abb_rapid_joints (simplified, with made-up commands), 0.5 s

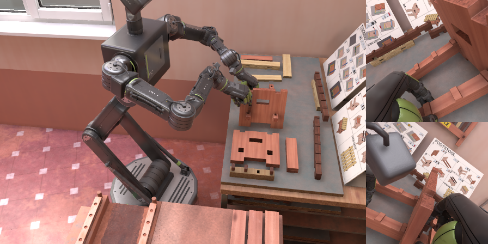R joints 78 13 -93 108 25 -78 88, 475 94 927, 23 15 -96, 93 25 26, 20, tips 15 23 125, 16 72 126, 6 43 74, -10 40 66, -22 39 59. L joints 32 56 -46 122 29 -76 77, 461 237 853, 7 -19 -98, -95 -32 0, 16, tips 15 -31 124, 23 -61 126, 8 -62 125, -10 -43 56, -22 -42 51. Torso joints 406. Base. Camera 822 -1212 1972, -34 68 -65, 91 41 -4
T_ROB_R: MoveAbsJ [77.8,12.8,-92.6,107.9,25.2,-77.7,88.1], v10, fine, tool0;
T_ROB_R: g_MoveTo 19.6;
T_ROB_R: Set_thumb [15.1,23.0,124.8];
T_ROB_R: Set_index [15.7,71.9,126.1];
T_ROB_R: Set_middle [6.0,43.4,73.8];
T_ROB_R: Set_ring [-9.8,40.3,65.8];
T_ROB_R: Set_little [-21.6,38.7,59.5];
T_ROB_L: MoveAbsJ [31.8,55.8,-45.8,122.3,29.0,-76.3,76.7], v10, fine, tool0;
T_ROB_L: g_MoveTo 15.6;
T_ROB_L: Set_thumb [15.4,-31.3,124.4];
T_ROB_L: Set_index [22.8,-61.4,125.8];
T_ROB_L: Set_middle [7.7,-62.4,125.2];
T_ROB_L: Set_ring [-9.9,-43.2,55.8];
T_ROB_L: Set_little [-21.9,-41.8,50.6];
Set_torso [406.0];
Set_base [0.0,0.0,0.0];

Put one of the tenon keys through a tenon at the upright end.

T_ROB_R: MoveAbsJ [79.7,14.2,-91.2,109.6,28.7,-78.5,87.1], v40, fine, tool0;
T_ROB_R: g_MoveTo 15.4;
T_ROB_R: Set_thumb [15.2,23.1,124.8];
T_ROB_R: Set_index [15.9,65.1,124.8];
T_ROB_R: Set_middle [5.9,43.5,73.9];
T_ROB_R: Set_ring [-9.8,40.3,65.9];
T_ROB_R: Set_little [-21.0,38.8,58.6];
T_ROB_L: MoveAbsJ [31.7,55.7,-45.9,122.4,28.8,-76.3,77.0], v10, fine, tool0;
T_ROB_L: g_MoveTo 0.7;
T_ROB_L: Set_thumb [24.3,-70.3,104.4];
T_ROB_L: Set_index [20.1,-40.7,117.3];
T_ROB_L: Set_middle [4.7,-43.5,115.2];
T_ROB_L: Set_ring [-10.1,-42.6,55.6];
T_ROB_L: Set_little [-21.4,-41.4,50.9];
Set_torso [407.5];
Set_base [0.1,0.0,0.0];
